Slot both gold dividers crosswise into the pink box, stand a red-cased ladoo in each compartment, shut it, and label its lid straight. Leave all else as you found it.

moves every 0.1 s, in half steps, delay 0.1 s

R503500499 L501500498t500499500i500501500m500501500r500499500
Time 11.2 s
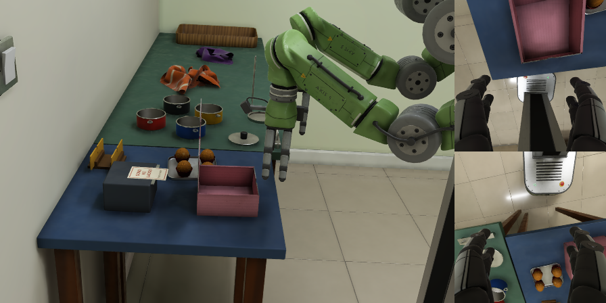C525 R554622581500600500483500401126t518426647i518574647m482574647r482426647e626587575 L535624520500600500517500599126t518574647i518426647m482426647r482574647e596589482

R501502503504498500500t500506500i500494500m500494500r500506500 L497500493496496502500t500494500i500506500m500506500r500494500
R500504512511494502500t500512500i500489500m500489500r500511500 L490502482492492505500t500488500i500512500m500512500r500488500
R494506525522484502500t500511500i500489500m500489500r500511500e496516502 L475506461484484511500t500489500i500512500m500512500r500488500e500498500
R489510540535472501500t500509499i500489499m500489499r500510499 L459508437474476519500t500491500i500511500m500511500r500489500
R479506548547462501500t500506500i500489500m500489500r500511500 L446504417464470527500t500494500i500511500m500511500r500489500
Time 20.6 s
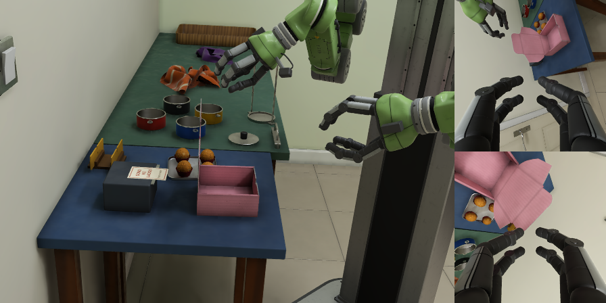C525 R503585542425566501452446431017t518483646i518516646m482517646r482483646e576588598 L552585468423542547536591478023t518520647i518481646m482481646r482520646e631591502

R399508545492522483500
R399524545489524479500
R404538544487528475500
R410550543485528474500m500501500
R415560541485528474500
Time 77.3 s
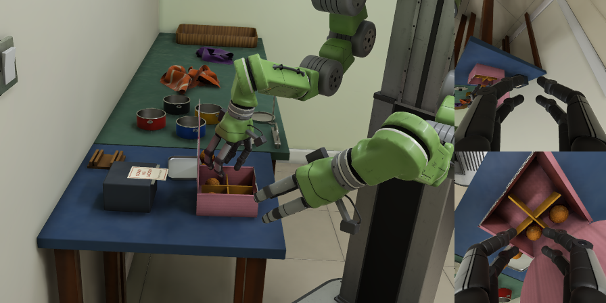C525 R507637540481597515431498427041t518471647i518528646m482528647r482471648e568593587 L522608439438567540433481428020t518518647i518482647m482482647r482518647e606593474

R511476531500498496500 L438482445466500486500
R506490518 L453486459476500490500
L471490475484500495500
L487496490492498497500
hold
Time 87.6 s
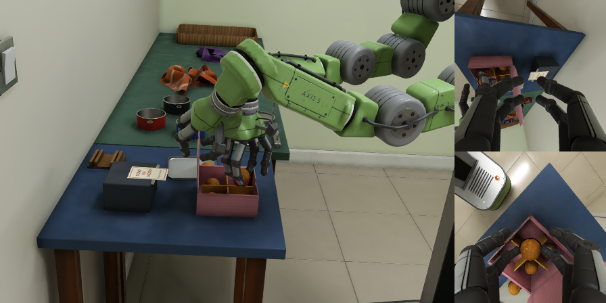C525 R519635523509599491430500428062t518461647i518539646m482525647r482475647e581577566 L490605491466580550406471482020t518518647i518482647m482482647r482518647e582579480

R500516507497498498500
R501532506495498497500
R503544502495500497500
R506544501497500498500
R507536500
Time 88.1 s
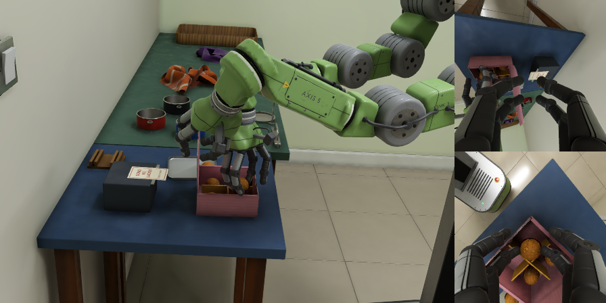C525 R519643523511599488431500428062t518461647i518539646m482525647r482475647e580580567 L490605491466580550406471482020t518518647i518482647m482482647r482518647e582579480

R506528499
R506524499
R504514500
R503508502
R502502501
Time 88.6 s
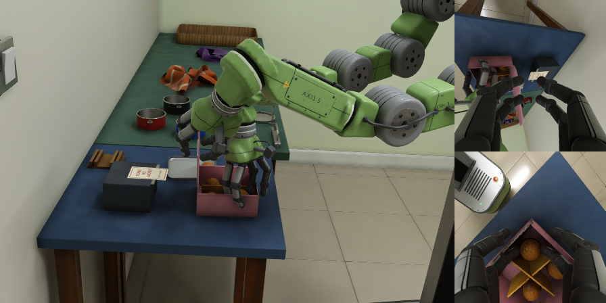C525 R520650522511599488431499428062t518461647i518539646m482525647r482475647e581583567 L490605491466580550406471482020t518518647i518482647m482482647r482518647e582579480

hold
R503500502
hold
hold
Rm500494499r500506499
R503498502m500498500r500502500
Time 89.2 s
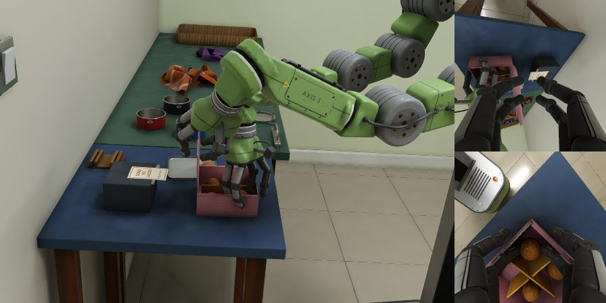C525 R520650522511599488431499428062t518461647i518539646m482525647r482475647e581583567 L490605491466580550406471482020t518518647i518482647m482482647r482518647e582579480

R501488503m500501500r500499500
R500474504t500498500i500502500m500501500r500499500
R496446510499494502500t500497500i500503500m500502500r500498500
R494426520498482503500t500496500i500504500m500503500r500497500
R491422541496460510500m500509499r500491499
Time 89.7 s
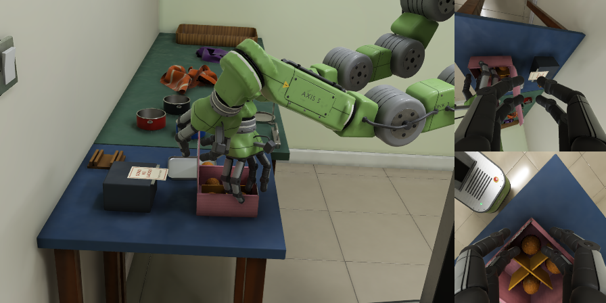C525 R519645523511599488432499427065t518460647i518540646m482527648r482473648e581581568 L490605491466580550406471482020t518518647i518482647m482482647r482518647e582579480

R489436564495438516500t500499500i500501500m500512499r500488499
R487452581496428518500t500502500i500498500e507518538 Le497496501
R483464591496426518500t500504500i500497500e505524541 Le497494501
R479478593497424517500i500497500m500502500
R475490593498424515500
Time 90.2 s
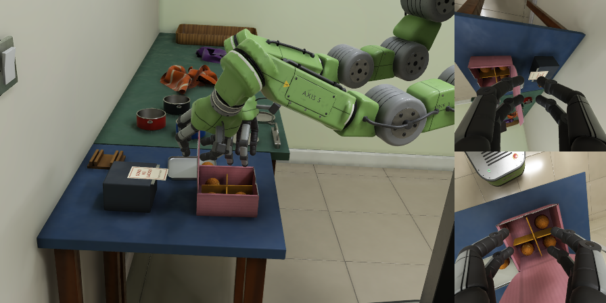C525 R515629539503599488479489403066t518459647i518541646m482539647r482461647e584583576 L490605491466580550406471482020t518518647i518482647m482482647r482518647e582579480

R470502590500424514500
R467510583500422514500
R464518572501420513500
R463526559501418513500
R461532544500418514500
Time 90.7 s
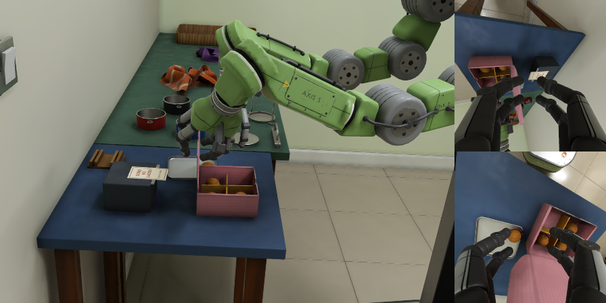C525 R507631562500599487548489413063t518461647i518540646m482539647r482461647e581588586 L490605491466580550406471482020t518518647i518482647m482482647r482518647e582579480

R463536529499418516500
R469538516500424514500
R477540507499434513500
R488534500498454511500
R498526499499476506500
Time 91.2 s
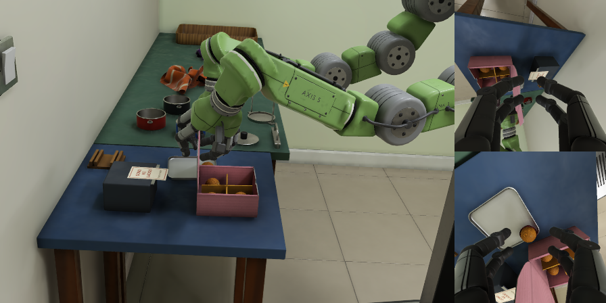C525 R497640569498599486594497465063t518461647i518540646m482539647r482461647e575591589 L490605491466580550406471482020t518518647i518482647m482482647r482518647e582579480

R503512499501490503500
R503502499
hold
hold
hold
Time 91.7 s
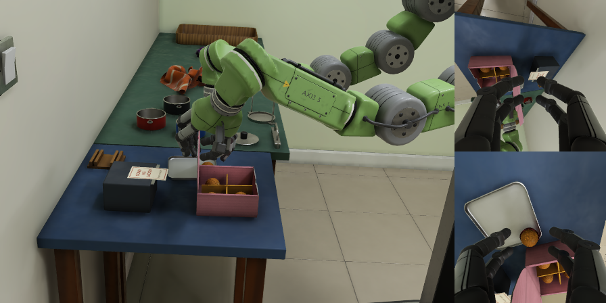C525 R497644569497599485597499476063t518461647i518540646m482539647r482461647e575593589 L490605491466580550406471482020t518518647i518482647m482482647r482518647e582579480

hold
hold
R503498499
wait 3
R502506501499500502500
R501518503
R501530506499500502500
R502534504
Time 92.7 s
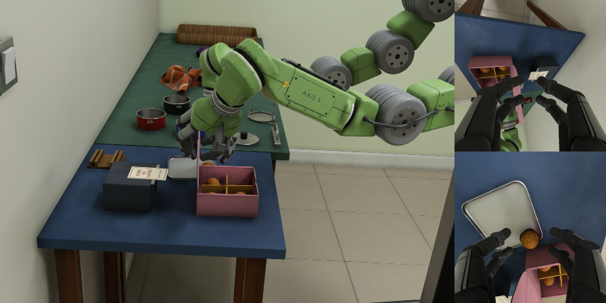C525 R497647569496599485597500476063t518461647i518540646m482539647r482461647e575594589 L490605491466580550406471482020t518518647i518482647m482482647r482518647e582579480

R502526501
R502518501
hold
hold
hold
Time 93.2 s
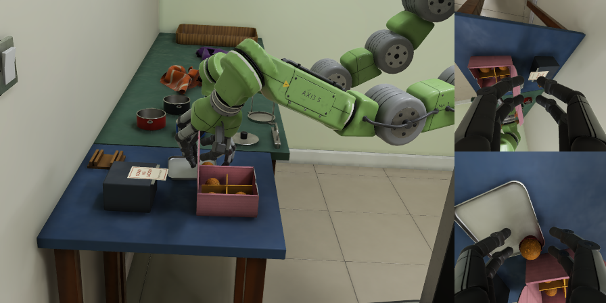C525 R496652569496599485597500476063t518461647i518540646m482539647r482461647e576595589 L490605491466580550406471482020t518518647i518482647m482482647r482518647e582579480

Rm500494500r500506500
hold
Rm500494500r500506500
Rm500494500r500506500
Rm500494500r500505500
Rm500494500r500505500
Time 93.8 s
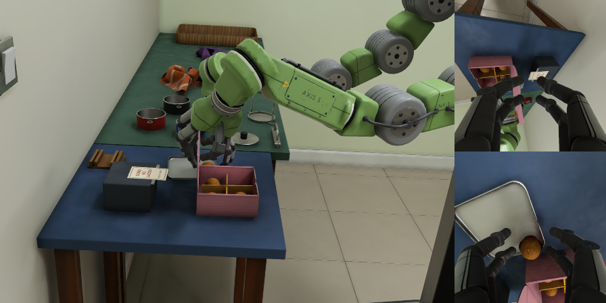C525 R496652569496599485597500476063t518461647i518540646m482533647r482467647e576595589 L490605491466580550406471482020t518518647i518482647m482482647r482518647e582579480

Rm500494500r500505500
Rm500494500r500505500
Rm500494500r500505500
Rm500494499r500505500
Rm500493499r500506500
